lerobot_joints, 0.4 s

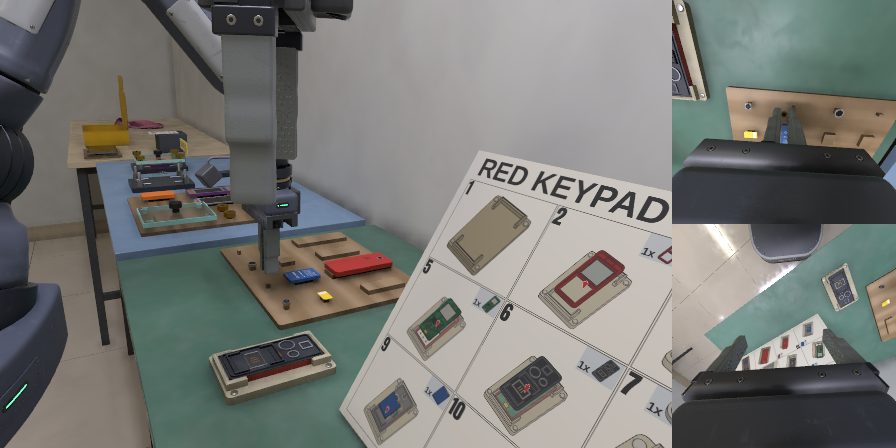R joints -43 28 -15 80 -11 83 31, 443 -43 287, 0 0 -100, 0 100 0, 110. L joints 3 23 -19 114 -19 39 22, 387 334 57, 0 0 -100, -47 88 0, 8. Torso joints 463. Base. Camera 481 -317 336, 1 95 -31, 100 0 3
{"right_j1.pos": -42.5, "right_j2.pos": 27.9, "right_j3.pos": -14.8, "right_j4.pos": 80.2, "right_j5.pos": -10.7, "right_j6.pos": 82.7, "right_j7.pos": 31.1, "right_grip.pos": 100, "left_j1.pos": 3.2, "left_j2.pos": 22.8, "left_j3.pos": -18.5, "left_j4.pos": 114.1, "left_j5.pos": -18.8, "left_j6.pos": 38.7, "left_j7.pos": 22.1, "left_grip.pos": 8, "t1.pos": 462.8, "forward.pos": 0.0, "left.pos": 0.0, "turn_left.pos": 0.0}

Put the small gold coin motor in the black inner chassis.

{"right_j1.pos": -42.5, "right_j2.pos": 27.9, "right_j3.pos": -14.8, "right_j4.pos": 80.2, "right_j5.pos": -10.7, "right_j6.pos": 82.7, "right_j7.pos": 31.1, "right_grip.pos": 100, "left_j1.pos": -9.3, "left_j2.pos": 27.4, "left_j3.pos": -17.0, "left_j4.pos": 113.4, "left_j5.pos": -19.0, "left_j6.pos": 39.7, "left_j7.pos": 36.7, "left_grip.pos": 6, "t1.pos": 462.7, "forward.pos": 0.0, "left.pos": 0.1, "turn_left.pos": 0.0}
